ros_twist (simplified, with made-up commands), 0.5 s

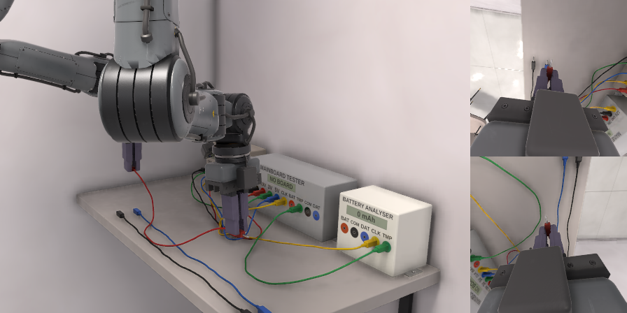R 251 -94 102, 2 -10 -100, -98 -22 0, 10. L 207 340 118, 0 10 -99, 100 0 0, 10. Base. Camera -226 -906 476, 49 84 -25, 87 -50 1

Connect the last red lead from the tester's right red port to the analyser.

right_twist: {linear: {x: 0.148, y: -0.021, z: 0.002}, angular: {x: -0.01, y: 0.00, z: 1.17}}
right_gripper: {position: 0.000}
left_twist: {linear: {x: 0.166, y: -0.243, z: 0.013}, angular: {x: 0.00, y: 0.01, z: -1.13}}
left_gripper: {position: 0.000}
cmd_vel: {linear: {x: 0.000, y: 0.000}, angular: {z: 0.000}}
